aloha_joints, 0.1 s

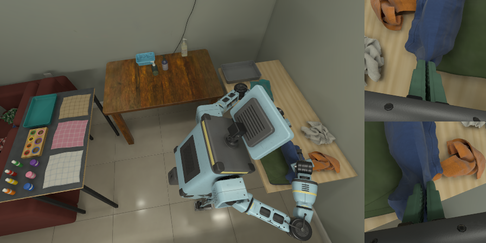R joints 113 42 -78 109 -109 70 -26, 576 -112 1009, 48 34 -81, 86 0 51, 7. L joints 114 41 -80 109 -108 67 -25, 574 104 1006, 47 -37 -80, -87 -1 -50, 3. Torso joints 404. Base. Camera -195 -453 2207, 5 55 -83, 99 -14 -4
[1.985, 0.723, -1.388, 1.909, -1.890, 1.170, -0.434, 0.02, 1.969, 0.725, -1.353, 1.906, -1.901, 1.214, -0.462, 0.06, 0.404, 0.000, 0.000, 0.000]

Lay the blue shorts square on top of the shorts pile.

[1.974, 0.743, -1.393, 1.965, -1.921, 1.175, -0.398, 0.01, 1.957, 0.744, -1.358, 1.963, -1.931, 1.220, -0.426, 0.05, 0.404, 0.000, 0.000, 0.000]
